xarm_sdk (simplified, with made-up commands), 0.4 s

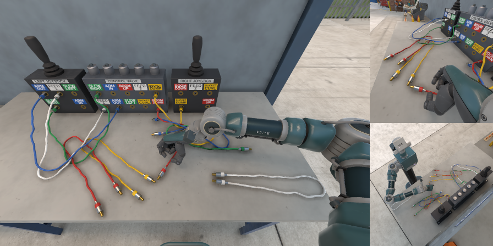R 388 57 44, -41 24 -88, 55 83 -2, 12, tips 18 28 106, 17 66 108, 7 44 74, -10 40 66, -22 39 60. Base. Head 0 47. Camera 133 -3 516, 68 0 -73, 0 -100 0
arm.set_servo_cartesian([387.8, 56.5, 44.4, -178.4, -28.2, 145.7])
arm.set_gripper_position(109)
arm.move_thumb(17.5, 27.6, 106.1)
arm.move_index(17.3, 66.1, 107.6)
arm.move_middle(6.6, 43.8, 73.7)
arm.move_ring(-10.2, 40.3, 66.4)
arm.move_little(-21.8, 39.1, 59.5)
base.move(0.0, 0.0, 0.0)
head.move(0.0, 47.0)

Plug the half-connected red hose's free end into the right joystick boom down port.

arm.set_servo_cartesian([360.3, 74.8, 6.6, -178.7, -28.0, 147.6])
arm.set_gripper_position(114)
arm.move_thumb(17.2, 26.9, 106.4)
arm.move_index(16.9, 66.4, 107.6)
arm.move_middle(6.6, 43.2, 73.1)
arm.move_ring(-10.3, 40.3, 66.2)
arm.move_little(-21.5, 39.1, 59.6)
base.move(0.1, 0.0, 0.0)
